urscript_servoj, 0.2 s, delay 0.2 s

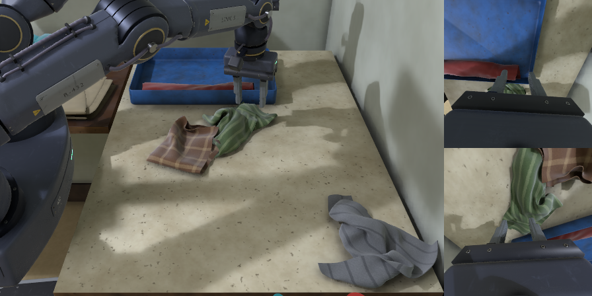R joints -36 86 6 27 -21 75 -22, 571 207 73, 5 8 -100, -91 42 -1, 46. L joints 18 49 11 51 -28 78 -103, 608 389 153, 0 0 -100, 99 -12 0, 46. Torso joints 489. Base. Camera 398 -712 611, 9 80 -59, 99 -11 0
servoj([-0.6286, 1.5039, 0.0979, 0.4692, -0.3592, 1.3097, -0.3877]) # right
rq_move(148) # right
servoj([0.3211, 0.8467, 0.1853, 0.8919, -0.4930, 1.3556, -1.8044]) # left
rq_move(149) # left
set_torso([0.489])
set_base([0.000, 0.000, 0.0000])

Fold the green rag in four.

servoj([-0.6268, 1.5123, 0.0971, 0.4672, -0.3595, 1.3028, -0.3878]) # right
servoj([0.3200, 0.8462, 0.1852, 0.8943, -0.4932, 1.3544, -1.8025]) # left
